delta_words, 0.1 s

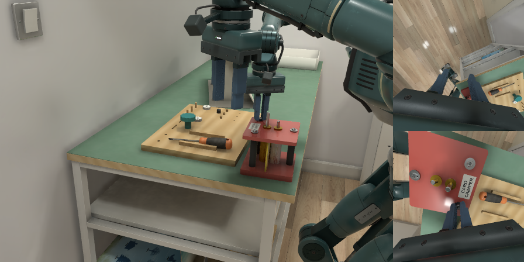R 188 377 1020, 0 100 0, -99 0 -16, 10. L 58 206 646, 0 100 1, -53 0 85, 46. Base. Camera 1310, 1 39 92, 100 -1 0

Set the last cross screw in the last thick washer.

R away 1 cw 28 close 10 L right 0 B500500500
